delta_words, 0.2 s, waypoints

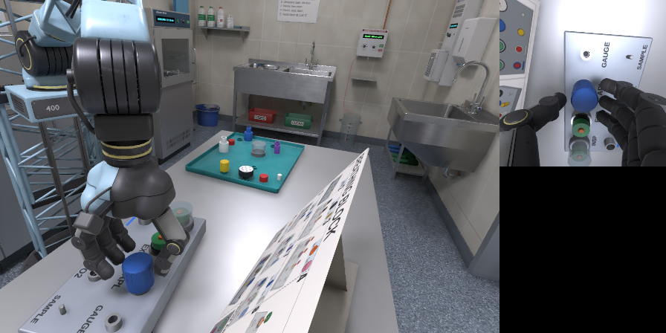R -155 334 336, -3 100 1, -98 -4 18, 53, tips 0 -39 176, 30 36 178, 0 37 178, -30 36 178. Base. Camera 439, 3 43 90, 100 -6 0

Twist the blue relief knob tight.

R up 3 away 1 ccw 36 tipright 1 open 1t500500500i500500500m500500500r500500500 B500500500
